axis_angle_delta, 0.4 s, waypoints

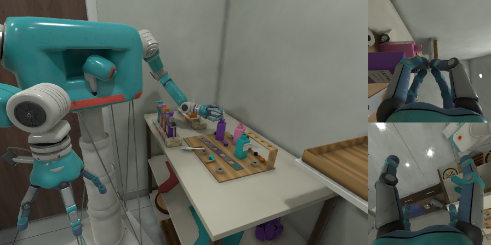R 485 -202 214, 0 0 -100, 0 100 0, 126, tips 0 -73 123, 72 0 123, 0 72 123, -72 0 123. L 241 606 158, 95 33 1, -23 65 73, 14, tips 0 12 121, 14 0 123, 0 -16 123, -14 0 122. Base. Camera 867 -232 542, -68 62 -40, 66 75 4

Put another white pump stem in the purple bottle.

right thumb: 0.0 0.0 0.0; index: 0.0 0.0 0.0; middle: 0.0 0.0 0.0; ring: 0.0 0.0 0.0
left position: 0.0 0.0 -0.4; rotation: -0.44 0.88 0.21 0.1; gripper: 0.0; thumb: 0.0 -0.5 -0.3; index: -1.3 0.0 -0.7; middle: 0.0 1.2 -0.6; ring: 1.1 0.0 -0.6
base: 0.0 0.0 0.0
